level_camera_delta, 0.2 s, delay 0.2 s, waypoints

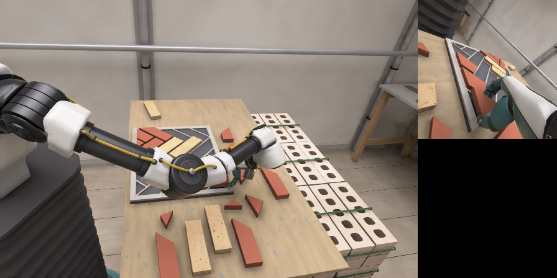R 108 669 729, -18 98 12, -81 -21 55, 44, tips 15 15 124, 24 73 125, 7 74 125, -10 42 57, -22 41 51. Base. Camera 1616, 5 57 82, 100 -8 0

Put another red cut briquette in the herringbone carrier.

R496502498500499500486t501508499i500496500m500496499r500500500l501498501 B500500500
